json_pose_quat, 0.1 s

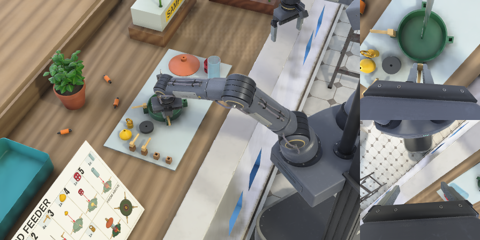R 377 7 1268, 0 0 -100, 0 100 0, 110. L 429 520 1057, 24 -8 -97, -34 -94 0, 13. Base. Camera -742 1033 2536, 58 -28 -77, -50 -87 -6
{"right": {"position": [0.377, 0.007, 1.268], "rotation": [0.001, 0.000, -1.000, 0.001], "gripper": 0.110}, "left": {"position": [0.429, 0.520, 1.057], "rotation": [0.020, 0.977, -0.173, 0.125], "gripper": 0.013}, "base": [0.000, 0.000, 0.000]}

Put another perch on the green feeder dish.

{"left": {"position": [0.429, 0.520, 1.044], "rotation": [0.021, 0.977, -0.173, 0.125], "gripper": 0.008}}
